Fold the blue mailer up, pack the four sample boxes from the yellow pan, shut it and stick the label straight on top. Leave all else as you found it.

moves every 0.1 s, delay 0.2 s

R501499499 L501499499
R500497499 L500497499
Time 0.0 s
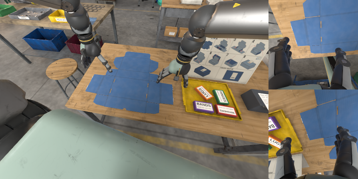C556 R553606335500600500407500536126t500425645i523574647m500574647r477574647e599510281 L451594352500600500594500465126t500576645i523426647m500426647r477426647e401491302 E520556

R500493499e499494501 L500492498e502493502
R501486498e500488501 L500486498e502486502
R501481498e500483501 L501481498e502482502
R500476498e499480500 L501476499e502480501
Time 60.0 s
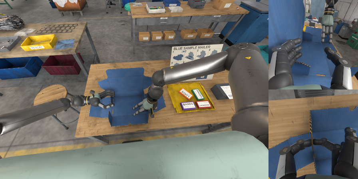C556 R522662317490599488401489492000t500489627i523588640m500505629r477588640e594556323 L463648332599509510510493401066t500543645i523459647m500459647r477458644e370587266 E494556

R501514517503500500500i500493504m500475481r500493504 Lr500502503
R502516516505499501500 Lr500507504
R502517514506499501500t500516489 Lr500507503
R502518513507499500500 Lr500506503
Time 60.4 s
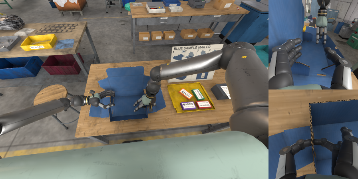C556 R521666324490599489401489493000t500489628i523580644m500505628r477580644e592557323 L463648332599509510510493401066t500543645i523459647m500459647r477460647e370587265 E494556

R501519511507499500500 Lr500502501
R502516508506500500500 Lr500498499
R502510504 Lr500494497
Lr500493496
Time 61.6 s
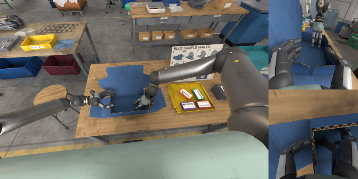C556 R521673330490599499401490492000t500489628i523579645m500505628r477579645e590561324 L463648332599509510510494401066t500543645i523459647m500459647r477456646e370586265 E494556

Lr500507502
Rm500476483 Lr500502500
Lr500498497
Lr500492496
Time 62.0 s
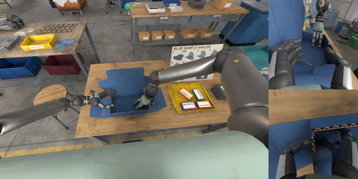C556 R521673330490599499401490492000t500489628i523579645m500505628r477579645e590561323 L462648332599509510510493401066t500543645i523459647m500459647r477464649e370587265 E494556

hold
Lr500491497
Lr500489498
Lr500489499
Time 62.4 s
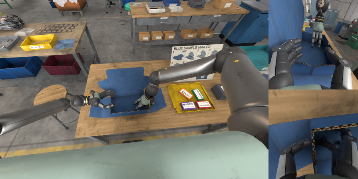C556 R521673330490599499401490492000t500489628i523579645m500505629r477579645e590562324 L463648331599509510510493401066t500543645i523459647m500459647r477460645e370587265 E494556

Lr500491501
Lr500498503
Rt500517486m500477484 Lr500505503
Lr500507504
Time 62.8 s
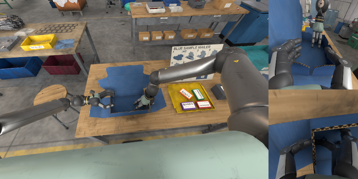C556 R521673330490599499401490492000t500489628i523579645m500505629r477579645e590562324 L463648332599509510510494401066t500543645i523459647m500459647r477455646e370586265 E494556

Lr500509503
Lr500506501
Lr500503498
Lr500494497
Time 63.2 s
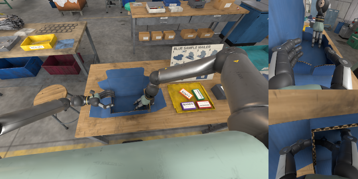C556 R521673330490599499401490492000t500489628i523579645m500505629r477579645e590561323 L462648332599509510510493401066t500543645i523459647m500459647r477463649e370587265 E494556

Lr500493496
L501506497503500500500r500493496
L500510497510501501500r500491497
L499512497513501502500r500489498
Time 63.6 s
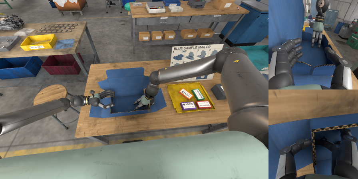C556 R521673330490599499401490492000t500489628i523579645m500505629r477579645e590562323 L463649331599509510510496401066t500543645i523459647m500459647r477462645e370587265 E494556

L499512497512500502500r500488501
L499512497507500501500r500496502
L500511498503500500500r500506504
L501510499501501500500r500507504
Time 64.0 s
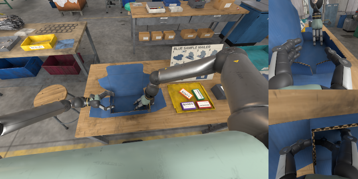C556 R521673330490599499401490492000t500489628i523579645m500505629r477579645e590562324 L462651331599509511509517402066t500543645i523459647m500459647r477451645e371587266 E494556

Rt500517485m500477485 L502511498499501500500r500509503
L501510498498500500500t500501499r500512502
Lr500515499
L499510497t500504499r500511498
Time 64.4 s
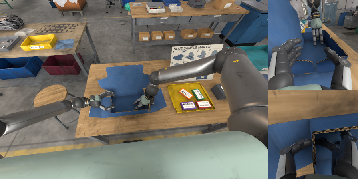C556 R521674330490599499401490492000t500489628i523579645m500505629r477579645e590562324 L463652331599509511509522403064t500541645i523459647m500459647r477459649e371588266 E494556

Lt500506499r500501497
L499510497498500500500t500508499r500493497
hold
Rt500511492m500485492
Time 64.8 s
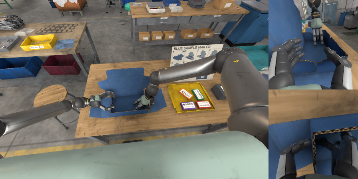C556 R521674330490599499401489492000t500489628i523579645m500505629r477579645e590562323 L463652331599509511508521403065t500542644i523459647m500459647r477465646e371588266 E494556

Rt500502499m500497499
Rt500499500m500499500
Rm500501500
Rt500499500
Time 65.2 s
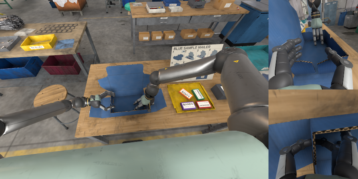C556 R521674330490599499401490491000t500489629i523579645m500505630r477579645e590562323 L463652331599509511508522403066t500543644i523459647m500459647r477459645e371588267 E494556

Rt500499500m500501500
Rt500495500m500504500
Rt500491500i500510495m500510500r500510495
R502501500500500500500t500487500i500512493m500513500r500512493
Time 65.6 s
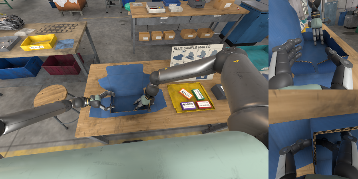C556 R521674330490599499401490491003t500487628i523579645m500507630r477579645e590562323 L463652331599509511508522403066t500543644i523459647m500459647r477458645e371588267 E494556

Rt500485501i500518487m500512500r500518487
Rt500487502i500511492m500507501r500511492
Rt500490502
Rt500493501i500505496
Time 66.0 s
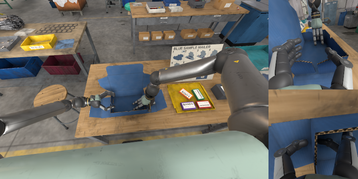C556 R521674330490599499401490491028t500475628i523593637m500520630r477593637e590562323 L463652331599509510508522403066t500543644i523459647m500459647r477458645e371588266 E494556

Ri500504497r500504497
R500493501t500498501i500504497r500504497
R499474503500499500500t500500501r500504496
R499459505t500504501i500504496r500503497e504473501
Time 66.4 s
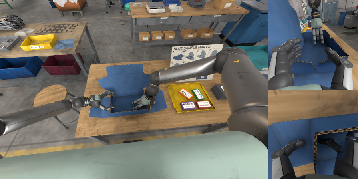C556 R521673330490599499401490491035t500469629i523599633m500521631r477599632e591561323 L463652331599509510508522403066t500543644i523459647m500459647r477458645e371588266 E494556

R499453506500499500500t500507500r500504496e505469500
R503454508500499502500t500507500i500504496r500504496e513472495 Le504505501
R510457510499499506500i500503498e527475487
R519461510498499509500e540482478
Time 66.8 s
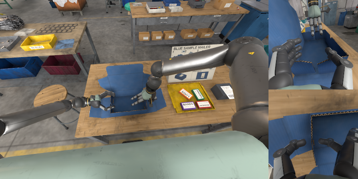C556 R522654333488599499401488490030t500474629i523599632m500521631r477599632e595549322 L463652331599509510508522403067t500544644i523459647m500459647r477458645e372588267 E494556

R527467511498500511500i500503497
R534476510498500512500
R539486508498500514500i500501499
R544494506498500516500
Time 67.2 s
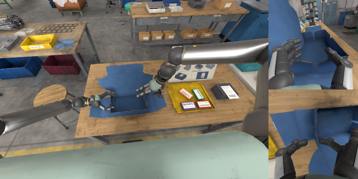C556 R532638337473596497404473489027t500477629i523602629m500521631r477599633e615543309 L463652331599510511508522403067t500544644i523459647m500459647r477458645e371587267 E494556

R547498505498500516500
R540499505498500513500
R521500503499500507500
hold
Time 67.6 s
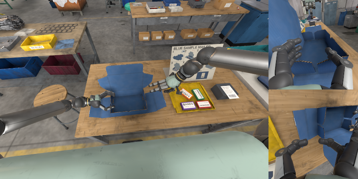C556 R551636340451587495413451490027t500477629i523603629m500521631r477599633e631548290 L462652331599510511508522403067t500544644i523459647m500459647r477458645e370587267 E494556

R498500500
hold
hold
hold
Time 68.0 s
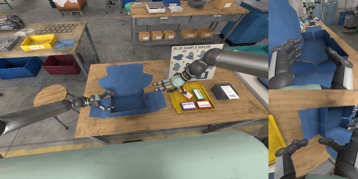C556 R553637340450586494414450490027t500477629i523603629m500521631r477599633e633548289 L463652331599509510508522403067t500544644i523459647m500459647r477458645e371587267 E494556

hold
Rt500500507i500495504m500493503r500502498
Ri500485511r500495504
Ri500484512m500487493r500493506
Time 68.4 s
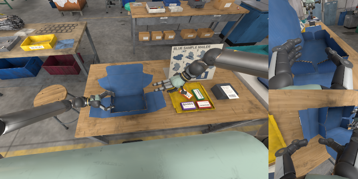C556 R552637340450586494414450490026t500477631i523602630m500520632r477598633e633548289 L463652331599510510508522403067t500544644i523459647m500459647r477458645e371587267 E494556

Rt500499503i500483511m500487492r500492506
Rt500499502i500482509m500487492r500483510
Rt500499502i500482508m500488491r500482510
Ri500481507m500489491r500482509
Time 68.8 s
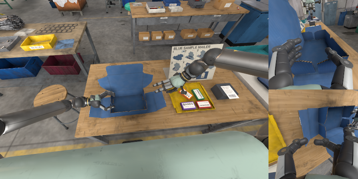C556 R552637340450586495414450490012t500476637i523581644m500505626r477588641e633548289 L463652331599510510508522403067t500544644i523459647m500459647r477458645e371587267 E494556

Ri500481506m500490490r500481507
Rt500499501i500481505m500491490r500481506
Rt500499501i500481503m500491489r500483505
Rt500499501i500483502m500492489r500486503
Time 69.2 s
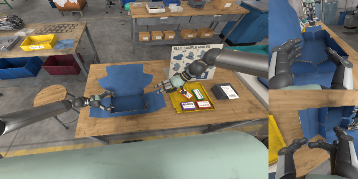C556 R552637340450586495414450490000t500475638i523559652m500493614r477564652e633548289 L463652331599510510508522403067t500544644i523459647m500459647r477458645e371587267 E494556

Rt500499501i500487501m500493491r500490501
Rt500497502i500490500m500493492
Rt500493504i500493499m500493493r500495500
Rt500493504i500494499r500494500
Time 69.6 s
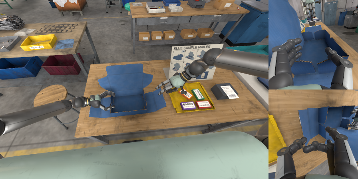C556 R552637340450586495414450490000t500473641i523541653m500484603r477549654e633548289 L463652331599510510508522403067t500544644i523459647m500459647r477458645e371587267 E494556

Ri500495498r500494499
Ri500495498r500494499
Ri500495498r500495499
Ri500494498r500494499
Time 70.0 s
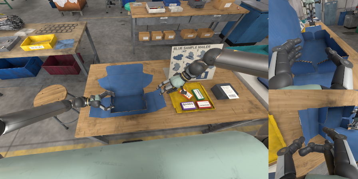C556 R552637340450586495414450490000t500466645i523532651m500479598r477541653e633548289 L463652331599510510508522403067t500544644i523459647m500459647r477458645e371587267 E494556

Ri500494498r500494499
R502501500500500501500i500494497r500494498
R509503501500500503500i500495497r500494498e504499495
R515505501499500505500r500494498
R517505501499500506500r500494498
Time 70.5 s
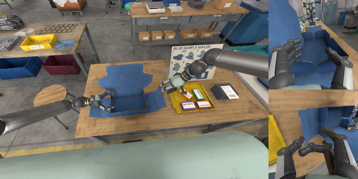C556 R553637340449586494415449490000t500465645i523525648m500479598r477534652e633548287 L463652331599509510508522403067t500544644i523459647m500459647r477458645e371587267 E494556

R517506501499500506500r500494497
R516506502499500506500r500495497
R515506501499500505500r500496497
R516507501499500505500
